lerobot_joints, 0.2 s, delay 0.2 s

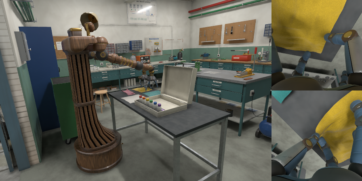R joints 7 70 -84 47 71 -80 -62, 845 -23 21, 0 1 -100, -20 98 1, 0, tips 0 -2 180, 115 0 177, 1 17 181, -116 0 177. L joints 22 77 -101 62 83 -74 12, 824 133 24, 0 0 -100, -86 51 0, 62, tips 0 41 179, 145 0 159, 0 -41 179, -146 0 157. Torso joints 363. Base. Camera -444 -1877 590, 47 85 -26, 87 -49 -5
{"right_j1.pos": 7.5, "right_j2.pos": 69.7, "right_j3.pos": -83.8, "right_j4.pos": 46.7, "right_j5.pos": 71.4, "right_j6.pos": -80.0, "right_j7.pos": -61.8, "right_grip.pos": 0, "right_thumb_x.pos": 0.0, "right_thumb_y.pos": -1.6, "right_thumb_z.pos": 179.9, "right_index_x.pos": 115.0, "right_index_y.pos": 0.0, "right_index_z.pos": 176.8, "right_middle_x.pos": 0.9, "right_middle_y.pos": 16.8, "right_middle_z.pos": 180.8, "right_ring_x.pos": -115.9, "right_ring_y.pos": 0.1, "right_ring_z.pos": 177.0, "left_j1.pos": 22.2, "left_j2.pos": 76.6, "left_j3.pos": -101.1, "left_j4.pos": 62.1, "left_j5.pos": 82.8, "left_j6.pos": -73.8, "left_j7.pos": 11.8, "left_grip.pos": 32, "left_thumb_x.pos": 0.0, "left_thumb_y.pos": 40.9, "left_thumb_z.pos": 178.8, "left_index_x.pos": 144.9, "left_index_y.pos": 0.0, "left_index_z.pos": 158.6, "left_middle_x.pos": -0.1, "left_middle_y.pos": -40.6, "left_middle_z.pos": 178.9, "left_ring_x.pos": -146.0, "left_ring_y.pos": -0.2, "left_ring_z.pos": 157.3, "t1.pos": 363.4, "forward.pos": 0.0, "left.pos": 0.0, "turn_left.pos": 0.0}

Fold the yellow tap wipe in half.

{"right_j1.pos": 7.4, "right_j2.pos": 69.7, "right_j3.pos": -83.9, "right_j4.pos": 46.6, "right_j5.pos": 71.3, "right_j6.pos": -80.0, "right_j7.pos": -61.8, "right_grip.pos": 0, "right_thumb_x.pos": 0.0, "right_thumb_y.pos": 21.1, "right_thumb_z.pos": 165.6, "right_index_x.pos": 115.1, "right_index_y.pos": 0.0, "right_index_z.pos": 176.7, "right_middle_x.pos": -0.1, "right_middle_y.pos": -17.1, "right_middle_z.pos": 157.8, "right_ring_x.pos": -115.8, "right_ring_y.pos": 0.1, "right_ring_z.pos": 177.1, "left_j1.pos": 22.3, "left_j2.pos": 76.6, "left_j3.pos": -101.0, "left_j4.pos": 62.5, "left_j5.pos": 82.7, "left_j6.pos": -74.0, "left_j7.pos": 8.9, "left_grip.pos": 32, "left_thumb_x.pos": 0.0, "left_thumb_y.pos": 40.8, "left_thumb_z.pos": 179.0, "left_index_x.pos": 146.2, "left_index_y.pos": 0.0, "left_index_z.pos": 157.2, "left_middle_x.pos": -0.1, "left_middle_y.pos": -41.0, "left_middle_z.pos": 178.9, "left_ring_x.pos": -146.0, "left_ring_y.pos": -0.3, "left_ring_z.pos": 157.7, "t1.pos": 363.4, "forward.pos": -0.1, "left.pos": 0.0, "turn_left.pos": 0.0}
